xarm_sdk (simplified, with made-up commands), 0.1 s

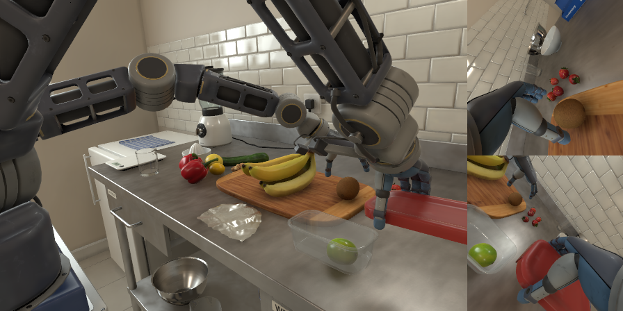R 697 -398 135, 9 3 -100, 100 3 9, 81, tips 14 -11 102, 18 95 100, 3 94 103, -10 95 99. L 917 -182 95, 30 3 -95, -60 78 -17, 78, tips 12 6 104, 18 -85 105, 4 -85 105, -11 -86 102. Camera 224 -598 370, 60 75 -27, 76 -64 -8
right.set_servo_cartesian([697.1, -397.9, 135.4, 174.8, -1.6, 92.0])
right.set_gripper_position(850)
right.move_thumb(14.0, -10.6, 102.4)
right.move_index(17.9, 95.2, 99.8)
right.move_middle(3.5, 93.9, 102.7)
right.move_ring(-10.1, 94.6, 99.1)
left.set_servo_cartesian([917.4, -181.9, 95.2, -170.0, 14.6, -139.7])
left.set_gripper_position(826)
left.move_thumb(12.4, 6.0, 104.2)
left.move_index(18.0, -84.5, 105.2)
left.move_middle(3.7, -85.2, 104.7)
left.move_ring(-10.5, -85.6, 102.1)

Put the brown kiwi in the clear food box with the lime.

right.set_servo_cartesian([697.0, -397.7, 135.5, 174.8, -1.6, 92.0])
right.set_gripper_position(818)
right.move_thumb(11.2, 37.6, 101.5)
right.move_index(17.4, 59.7, 104.0)
right.move_middle(4.4, 71.1, 103.8)
right.move_ring(-10.5, 85.4, 101.7)
left.set_servo_cartesian([917.4, -182.4, 68.2, -170.0, 14.6, -139.7])
left.set_gripper_position(709)
left.move_thumb(12.4, -0.1, 104.2)
left.move_index(18.0, -78.9, 105.2)
left.move_middle(3.7, -79.3, 104.8)
left.move_ring(-10.5, -80.6, 102.1)
